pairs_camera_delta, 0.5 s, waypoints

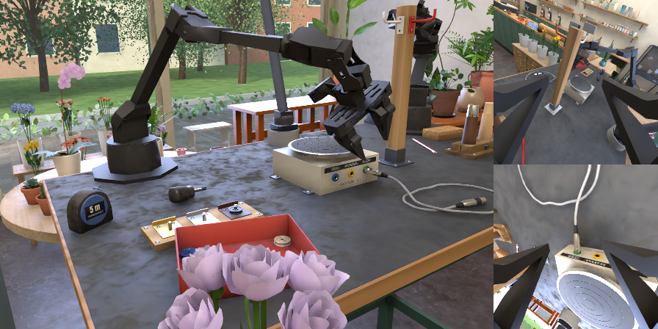R 251 -39 790, 43 75 50, -74 61 -29, 66. L 447 -380 1092, -48 44 -76, -87 -36 34, 66. Camera 1184, -3 -96 -29

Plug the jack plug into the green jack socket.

done
